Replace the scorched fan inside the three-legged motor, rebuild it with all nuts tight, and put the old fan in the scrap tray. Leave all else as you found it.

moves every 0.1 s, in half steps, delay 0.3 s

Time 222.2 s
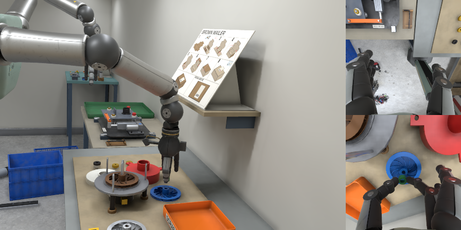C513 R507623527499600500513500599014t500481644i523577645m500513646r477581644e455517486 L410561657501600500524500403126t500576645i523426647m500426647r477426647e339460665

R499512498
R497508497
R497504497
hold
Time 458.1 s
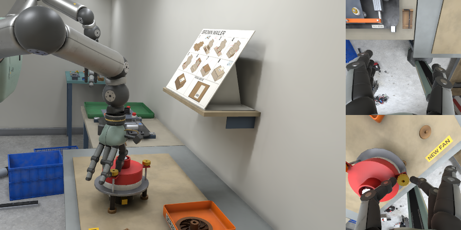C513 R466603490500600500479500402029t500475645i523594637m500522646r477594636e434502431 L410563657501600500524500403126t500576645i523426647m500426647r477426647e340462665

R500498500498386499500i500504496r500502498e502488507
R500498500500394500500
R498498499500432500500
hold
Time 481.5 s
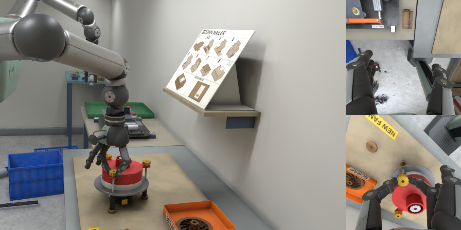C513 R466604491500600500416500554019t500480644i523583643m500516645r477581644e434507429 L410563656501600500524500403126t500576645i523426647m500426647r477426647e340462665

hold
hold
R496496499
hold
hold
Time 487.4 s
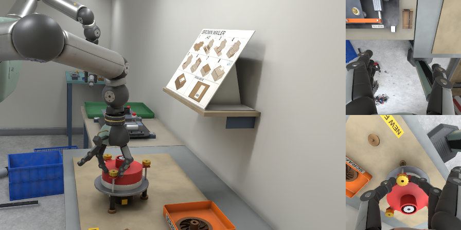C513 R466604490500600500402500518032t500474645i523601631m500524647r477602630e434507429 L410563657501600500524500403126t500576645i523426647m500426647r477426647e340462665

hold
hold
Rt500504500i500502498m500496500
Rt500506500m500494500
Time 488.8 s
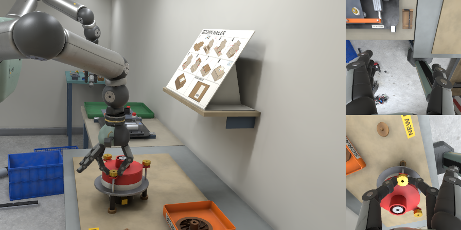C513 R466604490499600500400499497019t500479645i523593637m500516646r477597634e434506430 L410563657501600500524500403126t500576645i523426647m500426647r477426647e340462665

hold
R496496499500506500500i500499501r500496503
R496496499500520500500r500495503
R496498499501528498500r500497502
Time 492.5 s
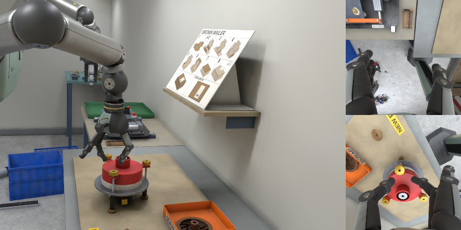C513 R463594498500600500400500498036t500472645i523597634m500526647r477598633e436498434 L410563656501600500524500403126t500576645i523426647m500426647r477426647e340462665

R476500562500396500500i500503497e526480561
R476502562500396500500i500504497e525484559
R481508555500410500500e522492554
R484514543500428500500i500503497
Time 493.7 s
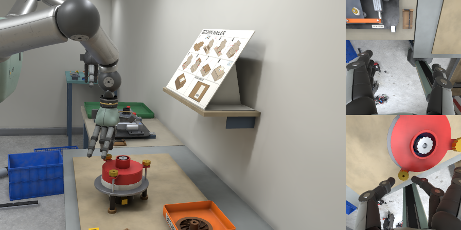C513 R455599523499600500484500401036t500472645i523602629m500526647r477603629e447495456 L410563657501600500524500403126t500576645i523426647m500426647r477426647e340462665

R502518494t500503500m500495499
R500520494t500512497i500496503m500481494r500498502
R499516498t500502500i500501500m500499500r500499500
R498510499i500501499
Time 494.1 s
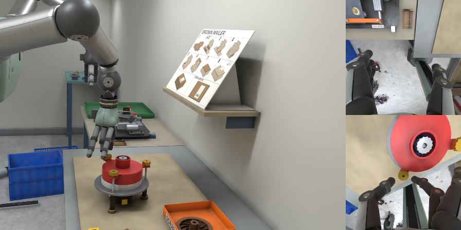C513 R455600523499600500484500401035t500472645i523602629m500525647r477603629e447496456 L410563657501600500524500403126t500576645i523426647m500426647r477426647e340462665

R498506499m500509503r500502498
R499504498t500498501r500502498
Rm500502501
Rr500504496
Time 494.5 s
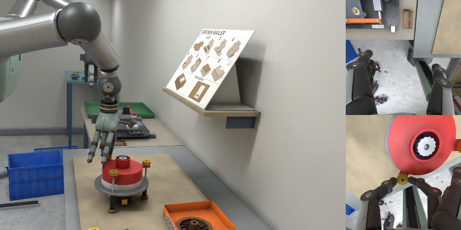C513 R455603523499600500484500401027t500476644i523602629m500521646r477599632e447498457 L410563657501600500524500403126t500576645i523426647m500426647r477426647e340462665

Rm500499500r500504496
Rt500502500m500497499
R498498499500502500500t500505500m500494499
R498498499500508500500t500505500m500494500
R498498499500518500500t500502500m500495500
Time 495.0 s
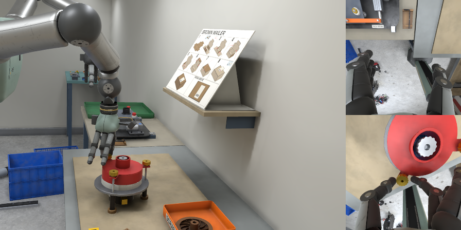C513 R455604523499600500484500401031t500475645i523602629m500523647r477599633e447498457 L410563657501600500524500403126t500576645i523426647m500426647r477426647e340462665

R497498497500528500500m500498500
R497500497500548500500t500510497i500498502m500487495r500503498
R497500497500568500500t500520492i500495504m500473487r500499500
R499498498501578498500t500526488i500494505m500465480r500496503e502508501
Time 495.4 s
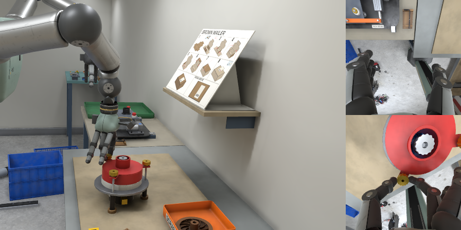C513 R455603523499600500472500404024t500477645i523602629m500519647r477598633e448499457 L410563657501600500524500403126t500576645i523426647m500426647r477426647e340462665

R499498498500582500500i500494505m500467481r500494505
R499498498500580500500t500525488i500494505m500466481r500494505
R499498498500578500500t500525489i500493505r500493505
R497498497500570500500i500493504e501504496
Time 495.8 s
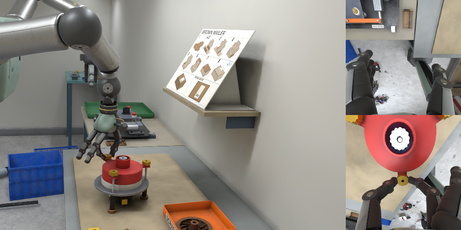C513 R455604523500600500425500434019t500479644i523597634m500516646r477596635e448501456 L410563657501600500524500403126t500576645i523426647m500426647r477426647e340462665

R497498497502558501500i500493504
R499498498500554500500i500493504r500496502
R499498498500554500500i500493504r500496502
R497498497501554498500i500493504r500495503
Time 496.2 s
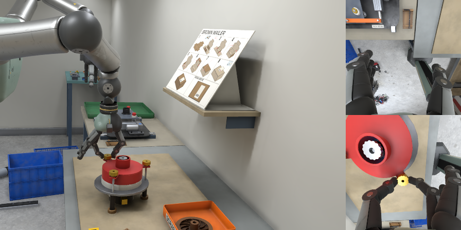C513 R455604523499600500402499481019t500480644i523588639m500516646r477589640e448503455 L410563657501600500524500403126t500576645i523426647m500426647r477426647e340462665

R497498497501554498500i500494503r500495503e500500500
R499498498500554500500e500484508
R499498498500556500500e500482508
R497496497500556500500
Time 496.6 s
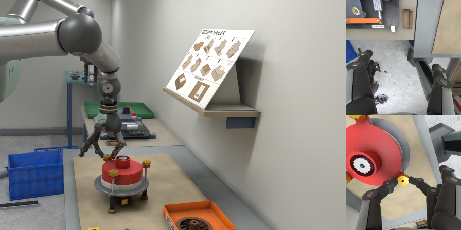C513 R455604523500600500402500521019t500480644i523581644m500517646r477584643e448504455 L410563657501600500524500403126t500576645i523426647m500426647r477426647e340462665

R497498497502556501500
R499498498502554501500
R499496498500554500500
R499498498500556500500e501502502
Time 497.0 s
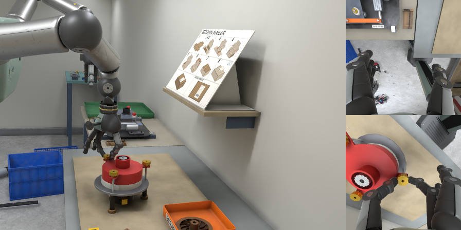C513 R455604524499600500420499559019t500480644i523579644m500517646r477581644e448503456 L410563657501600500524500403126t500576645i523426647m500426647r477426647e340462665

R499498498500556500500
R499498498500556500500e501498504
R499498498500552500500e500486508
R499498498501538498500
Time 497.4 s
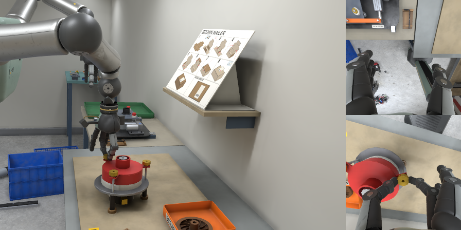C513 R455604524499600500455499589019t500480644i523579644m500517646r477581644e448504455 L410563657501600500524500403126t500576645i523426647m500426647r477426647e340462665

R499498498500490500500e501506502
hold
hold
hold
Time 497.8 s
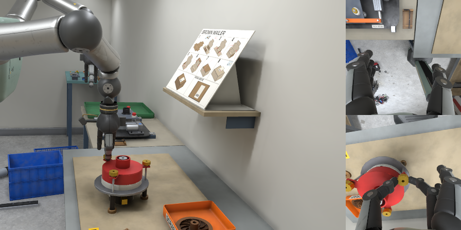C513 R455604524499600500467500595019t500480644i523579644m500517646r477581644e448503456 L410563657501600500524500403126t500576645i523426647m500426647r477426647e340462665

hold
R499498498501516498500t500527487i500499501m500462477
R499498498501532498500t500529486m500459475
R499498498501534498500t500529485m500459474
R499498498501526498500
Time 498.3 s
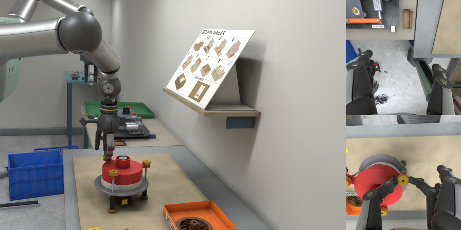C513 R455604524500600500472500596019t500480644i523579645m500517646r477581644e448503456 L410563657501600500524500403126t500576645i523426647m500426647r477426647e340462665

R499498498500516500500
hold
hold
hold
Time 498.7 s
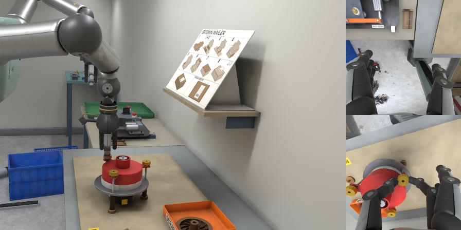C513 R455604524500600500487500599019t500481644i523578645m500517646r477581644e448504455 L410563657501600500524500403126t500576645i523426647m500426647r477426647e340462665

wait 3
R499498496
hold
hold
R499496498t500515494m500477490
Rt500500501m500499500
R499496498t500499500m500500501
R499496498m500500499
R499496498t500500499m500499499e499490502
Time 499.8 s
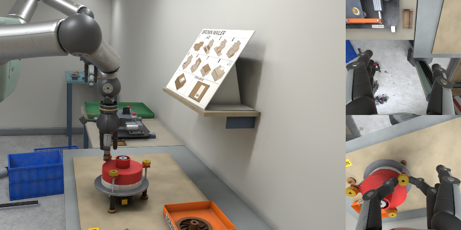C513 R455604523500600500487500599020t500480644i523578645m500518646r477581644e448504455 L410563657501600500524500403126t500576645i523426647m500426647r477426647e340462665

R499490498t500499499m500500499e498478508
R499472498t500495499i500502499m500503499r500501499e494464507
R500454492t500491500i500513493m500509499r500511493e489462495
R510446465t500488501i500517490m500512500r500513492
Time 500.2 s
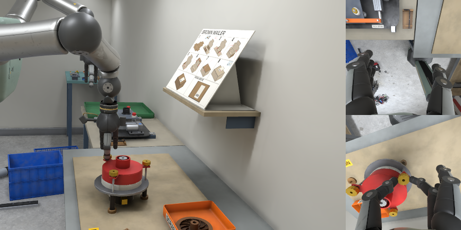C513 R455603523500600500488500599024t500479644i523578645m500520646r477581644e448502456 L410563657501600500524500403126t500576645i523426647m500426647r477426647e340462665

R523444432t500487501i500517489m500513501r500513491e462464442
R535450404500498500500t500487501i500511492m500512501r500512491e450462426
R541456391t500487500i500508493m500511500e447480421
R543462383t500487500i500505495m500511500r500506495e447496423
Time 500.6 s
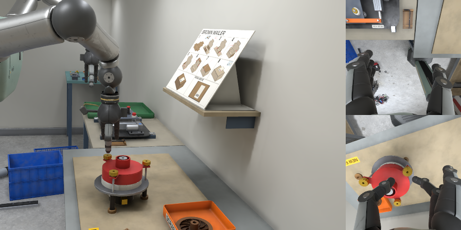C513 R458592516500600500488500599045t500468645i523594637m500531646r477593637e443494448 L410564657501600500524500403126t500576645i523426647m500426647r477426647e340462665

R543466385t500487500m500512500
R538470401t500487500i500502498m500512500
R533476418t500487500m500512500
R524482438498498499500t500487500m500512500
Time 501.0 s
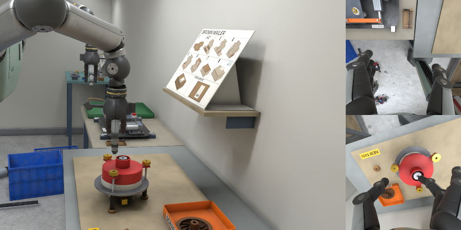C513 R468583492500600501487499599074t500454645i523601630m500545647r477602630e430492431 L410563656501600500524500403126t500576645i523426647m500426647r477426647e340462665

R514488458t500487500m500511500
R506494479498500499500t500487500i500501500m500511500
R502496494t500488500m500511500
Rt500490500m500511500
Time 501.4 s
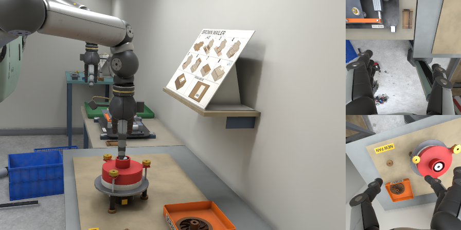C513 R474579477500600501486499599103t500439645i523602629m500560647r477602629e425494424 L410563656501600500524500403126t500576645i523426647m500426647r477426647e340462665

hold
hold
Rt500498500
hold
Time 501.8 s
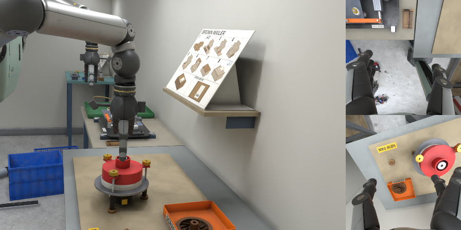C513 R474579477500600500486500599126t500426645i523603629m500574647r477602629e425494424 L410563657501600500524500403126t500576645i523426647m500426647r477426647e340462665

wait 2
R498500501
hold
R498498501
hold
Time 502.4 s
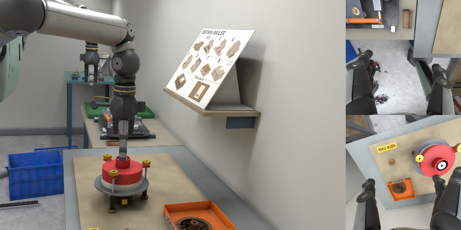C513 R474579477500600500486500599126t500424645i523603629m500574647r477602629e425494424 L410563656501600500524500403126t500576645i523426647m500426647r477426647e340462665

hold
hold
hold
hold
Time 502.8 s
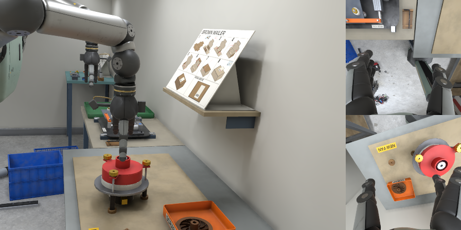C513 R474579477500600500486500599126t500424645i523603629m500574647r477602629e425494424 L410563656501600500524500403126t500576645i523426647m500426647r477426647e340462665

hold
hold
hold
hold
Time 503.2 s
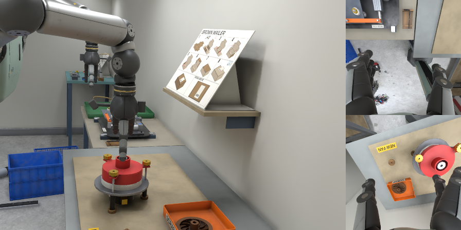C513 R474579477500600500486500599126t500424645i523603629m500574647r477602629e425494424 L410563656501600500524500403126t500576645i523426647m500426647r477426647e340462665

done
